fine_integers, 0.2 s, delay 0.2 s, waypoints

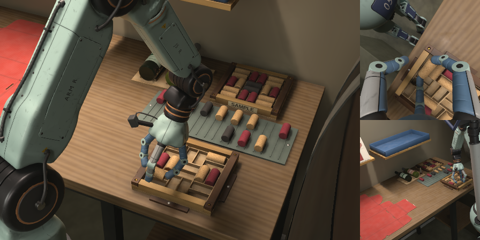R 284 -155 71, -31 24 -92, 94 -9 -33, 54, tips 0 -35 146, 31 17 146, -31 17 147. Base. Camera -543 -395 915, 76 17 -62, 24 -97 3
28354,-15527,7054,-20646,-18151,1051,5446,0,-3497,14629,3068,1719,14587,-3095,1749,14662,0,0,0

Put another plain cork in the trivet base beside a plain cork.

28352,-15536,5852,-20653,-18140,1051,3983,0,-3504,14626,2663,1696,14490,-2608,1658,14567,29,58,0
